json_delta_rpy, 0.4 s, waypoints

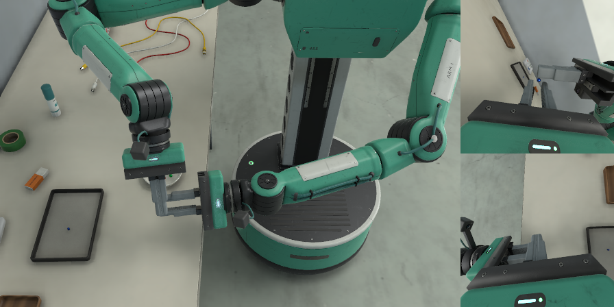R 589 -412 123, 51 9 -85, 18 -98 0, 0. L 564 -412 97, 16 -99 1, -58 -9 81, 18. Camera 1078 -269 830, -67 -1 -75, -2 100 0

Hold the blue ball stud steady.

{"right": {"position": {"x": -2.8, "y": -0.9, "z": -2.5}, "rotation": {"roll": 0.1, "pitch": 0.1, "yaw": 0.0}}, "left": {"position": {"x": 0.4, "y": 0.1, "z": -0.2}, "rotation": {"roll": 0.0, "pitch": -0.1, "yaw": 0.0}}}
